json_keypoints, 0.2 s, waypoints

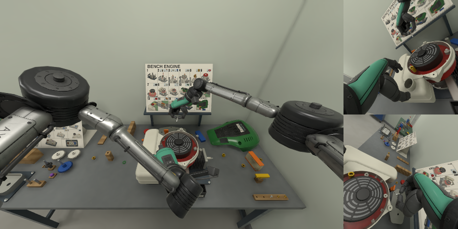R 587 -28 312, -1 0 -100, 24 97 0, 0, tips 17 35 107, 19 54 108, 6 43 71, -10 41 63, -21 39 57. L 349 23 274, 31 16 -94, -88 -32 -34, 69, tips 15 -5 124, 24 -89 126, 6 -89 125, -10 -40 66, -21 -39 60. Base. Head 0 35. Camera 95 1 703, 81 0 -59, 0 -100 0
{"right": {"points": [588.3, -27.8, 432.0, 584.7, -37.8, 312.0, 589.4, -18.3, 311.9], "thumb": [17.3, 34.7, 106.8], "index": [18.8, 53.6, 108.3], "middle": [6.3, 43.5, 70.5], "ring": [-10.3, 40.8, 62.8], "little": [-21.3, 39.3, 56.7]}, "left": {"points": [312.2, 4.1, 386.3, 309.6, 8.8, 258.4, 388.3, 37.2, 288.9], "thumb": [15.4, -4.6, 124.4], "index": [23.8, -88.6, 125.7], "middle": [5.9, -88.8, 125.0], "ring": [-9.6, -39.9, 65.9], "little": [-21.1, -39.0, 59.6]}, "base": [0.0, 0.0, 0.000], "head": [0.001, 0.619]}

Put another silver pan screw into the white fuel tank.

{"right": {"points": [584.6, -11.7, 395.6, 583.6, -22.0, 275.6, 585.2, -2.1, 275.6], "thumb": [16.9, 36.2, 106.6], "index": [19.1, 51.5, 107.7], "middle": [6.1, 43.2, 70.9], "ring": [-10.4, 41.1, 62.7], "little": [-20.6, 39.2, 58.2]}, "left": {"points": [312.0, 3.8, 386.4, 309.5, 8.6, 258.6, 388.0, 36.8, 289.0], "thumb": [15.5, -4.3, 124.4], "index": [23.7, -88.4, 125.7], "middle": [6.8, -89.3, 125.9], "ring": [-9.6, -40.5, 65.7], "little": [-20.9, -38.9, 59.7]}, "base": [0.0, 0.1, 0.000], "head": [0.002, 0.619]}
